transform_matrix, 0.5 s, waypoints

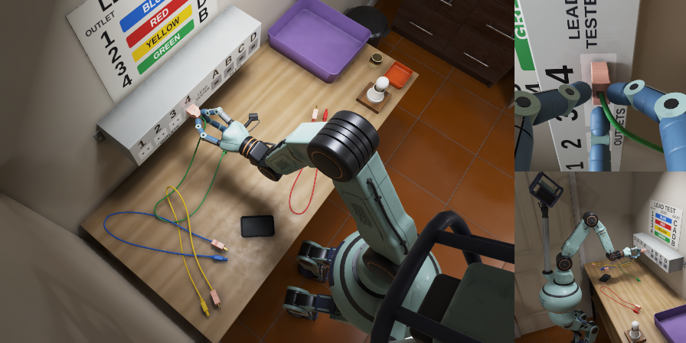R 558 -214 1042, 95 -29 -7, 9 50 -86, 16, tips 0 -17 146, 13 8 146, -14 8 146. Base. Camera 267 280 1978, 9 -38 -92, -94 -33 4
matrix: -0.282 0.092 0.955 0.558 -0.817 0.499 -0.289 -0.214 -0.503 -0.862 -0.065 1.042; gripper: 0.016; thumb: 0.000 -0.017 0.146; index: 0.013 0.008 0.146; middle: -0.014 0.008 0.146
base: 0.000 0.000 0.000

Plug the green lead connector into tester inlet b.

matrix: -0.282 0.093 0.955 0.541 -0.814 0.503 -0.289 -0.210 -0.507 -0.859 -0.066 1.046; gripper: 0.030; thumb: 0.000 -0.023 0.147; index: 0.020 0.012 0.147; middle: -0.020 0.012 0.147
